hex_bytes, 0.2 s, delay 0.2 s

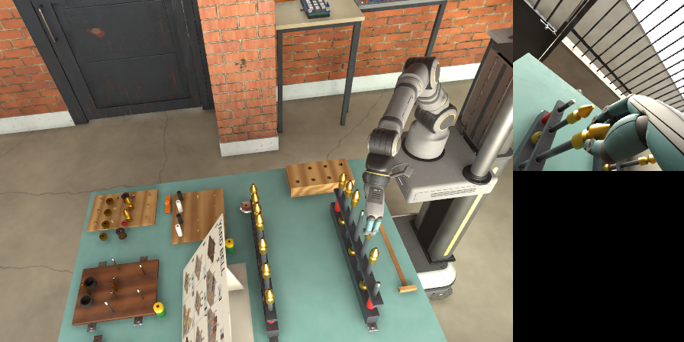R 238 820 559, -11 99 -9, -22 -11 -97, 5, tips 13 31 103, 20 52 106, 5 47 104. Base. Camera 1070, -4 73 68, 100 5 0

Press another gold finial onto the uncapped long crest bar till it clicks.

7FF80282E800800800FFF8007CD81480A81680A80282480D800800800
